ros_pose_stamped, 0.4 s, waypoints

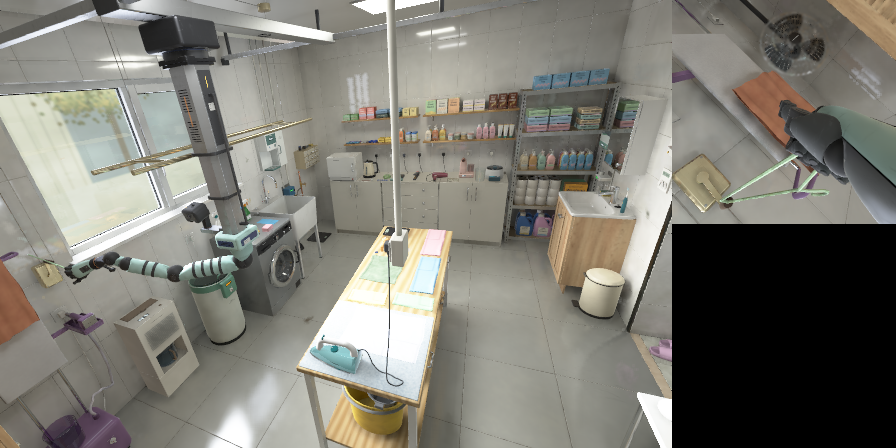R 767 450 1329, 100 -9 -3, 8 97 -24, 0, tips 55 99 78, 22 53 76, 5 53 75, -12 51 76, -29 49 68. Base. Camera -1203 1159 2083, 41 -82 -41, -91 -39 -11
pose: {position: {x: 0.7670, y: 0.4497, z: 1.3295}, orientation: {x: -0.053, y: 0.715, z: -0.114, w: 0.688}}
gripper: {position: 0.0000}
thumb: {thumb_x: 0.0554, thumb_y: 0.0992, thumb_z: 0.0785}
index: {index_x: 0.0223, index_y: 0.0526, index_z: 0.0761}
middle: {middle_x: 0.0050, middle_y: 0.0534, middle_z: 0.0753}
ring: {ring_x: -0.0121, ring_y: 0.0512, ring_z: 0.0757}
little: {little_x: -0.0293, little_y: 0.0490, little_z: 0.0683}
base: {forward: 0.0000, left: 0.0000, turn_left: 0.000}

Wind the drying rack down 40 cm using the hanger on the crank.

pose: {position: {x: 0.7805, y: 0.4466, z: 1.3275}, orientation: {x: -0.032, y: 0.711, z: -0.122, w: 0.692}}
thumb: {thumb_x: 0.0564, thumb_y: 0.0992, thumb_z: 0.0785}
index: {index_x: 0.0223, index_y: 0.0524, index_z: 0.0765}
middle: {middle_x: 0.0050, middle_y: 0.0531, middle_z: 0.0755}
ring: {ring_x: -0.0120, ring_y: 0.0505, ring_z: 0.0750}
little: {little_x: -0.0292, little_y: 0.0489, little_z: 0.0690}
base: {forward: -0.0002, left: 0.0000, turn_left: 0.001}
